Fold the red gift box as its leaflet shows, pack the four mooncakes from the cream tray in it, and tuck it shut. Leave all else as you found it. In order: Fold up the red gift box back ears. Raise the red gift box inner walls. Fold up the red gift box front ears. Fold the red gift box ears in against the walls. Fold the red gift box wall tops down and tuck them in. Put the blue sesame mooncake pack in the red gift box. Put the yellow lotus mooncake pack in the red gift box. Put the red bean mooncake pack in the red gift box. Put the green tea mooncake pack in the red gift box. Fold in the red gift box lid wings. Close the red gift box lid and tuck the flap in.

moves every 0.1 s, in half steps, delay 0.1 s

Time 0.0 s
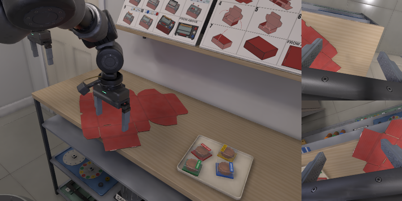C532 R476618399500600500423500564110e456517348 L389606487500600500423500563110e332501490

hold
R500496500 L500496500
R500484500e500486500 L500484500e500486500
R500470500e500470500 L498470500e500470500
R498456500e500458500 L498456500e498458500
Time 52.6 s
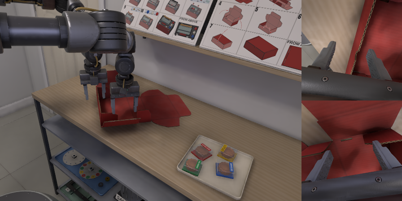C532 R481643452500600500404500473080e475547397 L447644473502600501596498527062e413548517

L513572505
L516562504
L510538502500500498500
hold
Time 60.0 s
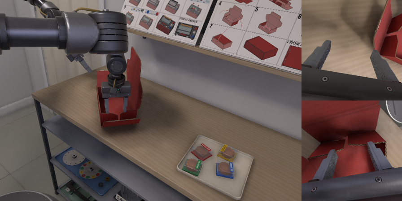C532 R472642449498600500403498474061e476547395 L426635532555583505538481409080e348545563

L572536553506520493500e528518494
L594540536
L597538522
L585530513
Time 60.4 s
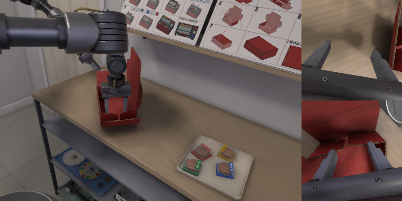C532 R472642449498600500403498474061e476547395 L441642543559581501525483405080e350549562

L558500491
L529470470
L519456455
L516460450
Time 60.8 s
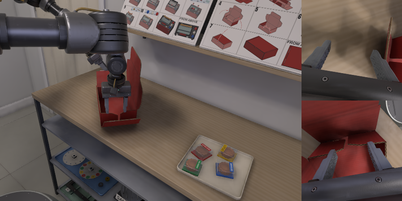C532 R472642449498600500403498474061e476547395 L450640540559581501526483405079e360550560

L518466447
L521470443e533480489
L522474441500502502500e540478485
L520480441499502504500e543480483
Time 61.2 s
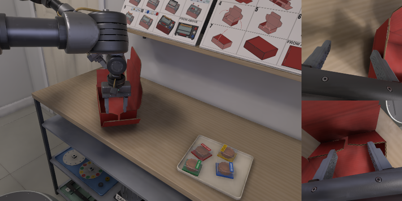C532 R472642449498600500403498474061e476547395 L453632529559581501526483405079e365546558

L520486441499500506500
L519492443498500510500
L518498447497502514500
L518506449496504516500
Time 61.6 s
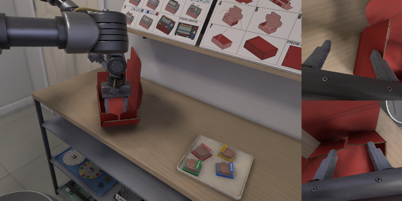C532 R472642449498600500403498474061e476547395 L457629516555584500526483405079e375542554

L518516449497504520500
L517526451501502521500
L517538455507502522500
L515548462511502523500e574508435
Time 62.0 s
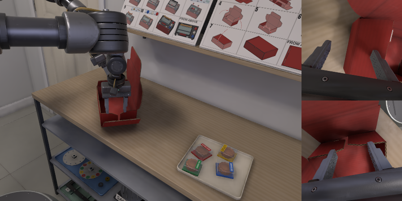C532 R472642449498600500403498474061e476547395 L459632506543590499526487404079e388541546

L510554476514502518500e563510441
L507556489516500510500e546522451
L501558504511500505500
R501528496498500500500 L498560516504500501460
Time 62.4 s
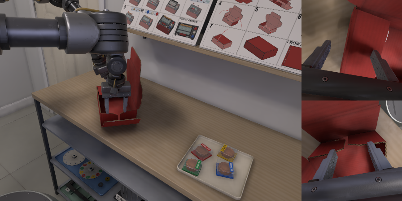C532 R472642449498600500403498474061e476547395 L461642502533594508526499403079e401544534

L499558514500500500460
L501552506500500500460
L503536503
L503516503502500502460
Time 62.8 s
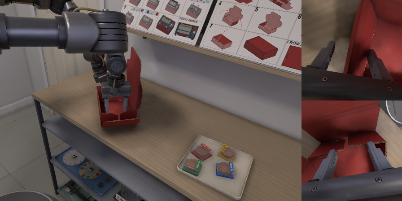C532 R472642449498600500403498474061e476547395 L460653503534594508526499403057e401552533

L503504503502500502460
L503500505502500500460
L503498505
L502496509
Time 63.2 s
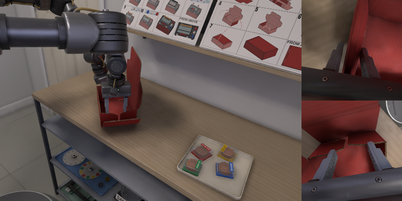C532 R472642450498600500403498474061e476547395 L460653502534594508525499403026e401553532

L501496513
L503498507
hold
hold
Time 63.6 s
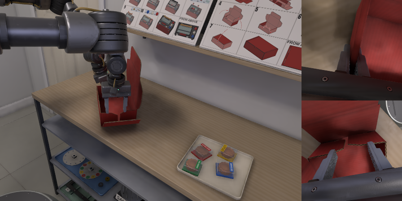C532 R472642450498600500403498474061e476547395 L460652504533594509526500404009e401552533

hold
hold
L504512499
L504524499
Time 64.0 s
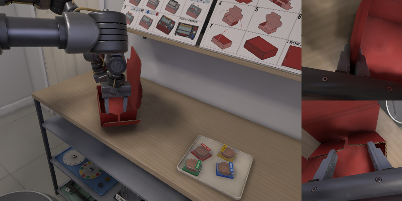C532 R472642450498600500403498474061e476547395 L460652504533594510526501403009e401552532

L504528499
L504534499
L504536499
R501530496
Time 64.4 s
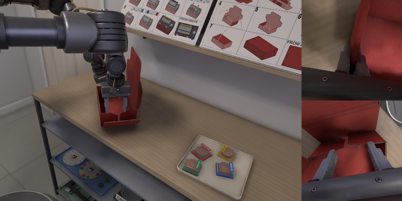C532 R472642450499600500403499474061e476547395 L460653504534594510526501403009e401553532

hold
hold
R499506485499482496519
R495482476498462489500
R484454470500448484500
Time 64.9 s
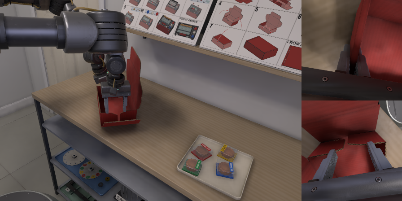C532 R472642449500600500405500470062e476546395 L460653504534594510526501403009e401553532

R474430469500440482500e508424481
R480436463498438481500
R496452454498438483500 L502532498
R520472441498438483500
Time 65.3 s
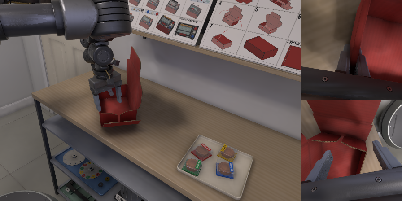C532 R467630441513599503425511434080e478533390 L460653504534594510526501403009e401553532

R538484431498436483500
R550494423498436483500
R555498420498438483500
R555500422498440483500e515496382
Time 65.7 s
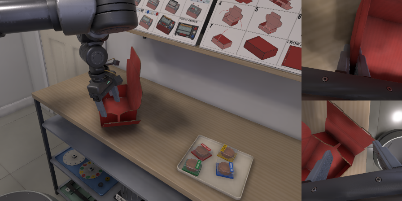C532 R472625427523597510465518408080e483527374 L460653504534594510526501403009e401553532

R554502424498438483500e507500372
R553514430498440483500e500516367
R544534440500446484500e495540380
R531568462500466490500e497562423
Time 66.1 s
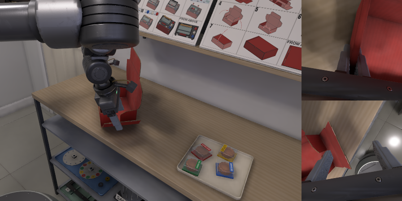C532 R483625411528594521510519402080e485528348 L460653504534594510526501403009e401553533

R519598480e498576465
R512606494
R507588506
R499534520
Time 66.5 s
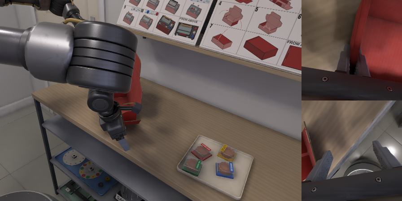C532 R487642405529592525526518405080e484542338 L460653504534594510526501403009e401553533

R494474536
R491446549
R489450555
R490458559498500502500
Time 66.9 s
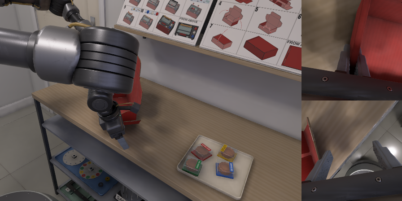C532 R485640410529592526526518405080e485543344 L460653504534594510526501403009e401553533

R489462565e502460579
R488468569
R488474571
R488484571
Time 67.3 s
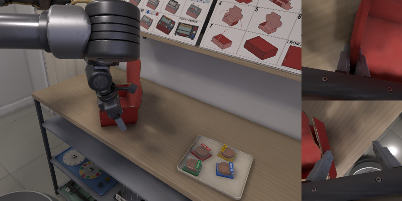C532 R481631423529592525526518405080e485535359 L460653504534594510526501403009e401553533

R488490569
R488498563
R490506559
R491518555496500499500e483504564
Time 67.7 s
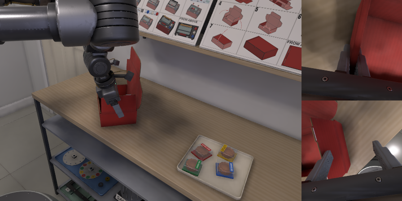C532 R477628437529592525526517405080e483533374 L460653504534594510526501403009e401553533

R492528552492500498500
R494538546488500497500
R495548538484500496500
R498554526482500496500
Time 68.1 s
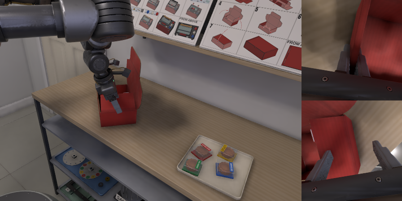C532 R475633447531593520526512404080e479536388 L460653504534594510526501403009e401553533

R503556513482500496500
R507558497488498499500
R509560488496498501460
R509560488500500502460
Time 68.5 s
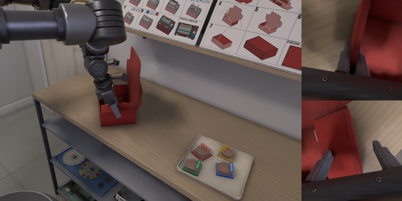C532 R474643450534594510526501403080e474543400 L460653504534594510526501403009e401553532

R507554495500500500460
R506536501
hold
R506504501498500500460
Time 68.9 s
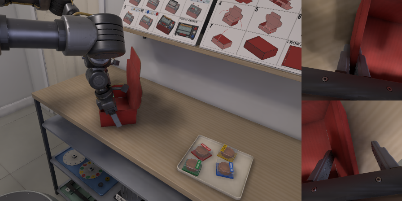C532 R474653449534594510526501403068e474551399 L460653504534594510526501403009e401553533

R506500499498500502460
R507498497498500502460
R508496494
R507496495
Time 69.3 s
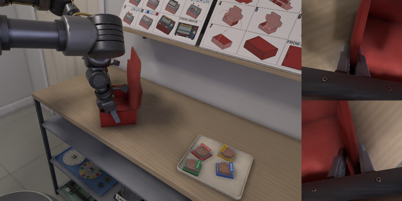C532 R474653450533594510526501403022e474550399 L461654503534594509525500403009e401553532

R506496501
hold
hold
hold
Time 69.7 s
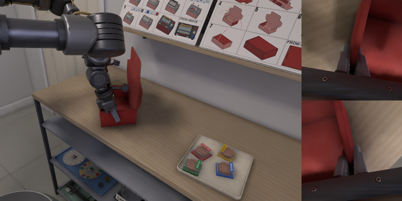C532 R475652448533594508525499403009e473550399 L461654503534594509526500403009e401553532

hold
R505512505
R505522505e500508498
R503528505
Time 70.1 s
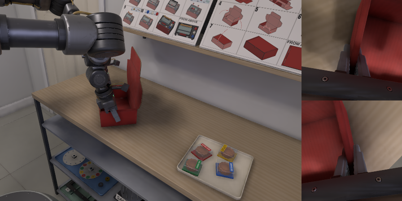C532 R475652448533594508526499403009e473550399 L461654503534594509526500403009e401553532

R503534507
R503536507
hold
hold
